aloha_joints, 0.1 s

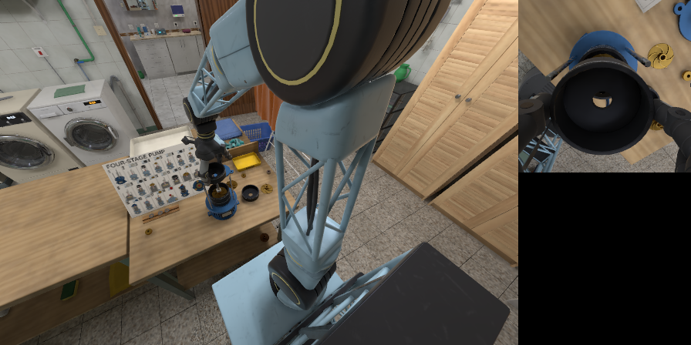R joints -13 4 -6 123 3 51 51, 540 68 1101, 4 4 -100, 69 -72 0, 93, tips 0 -62 176, 30 95 176, 0 55 178, -30 103 173. Torso joints 481. Base. Camera 8 162 1632, 58 -35 -73, -51 -86 0
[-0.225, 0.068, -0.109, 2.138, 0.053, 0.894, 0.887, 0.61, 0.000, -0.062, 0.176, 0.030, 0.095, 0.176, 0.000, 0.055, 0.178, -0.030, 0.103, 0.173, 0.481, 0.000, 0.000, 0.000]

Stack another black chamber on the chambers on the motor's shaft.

[-0.223, 0.096, -0.108, 2.167, 0.060, 0.838, 0.878, 0.52, 0.000, -0.050, 0.176, 0.030, 0.094, 0.176, 0.000, 0.037, 0.176, -0.030, 0.108, 0.170, 0.481, 0.000, 0.000, 0.000]
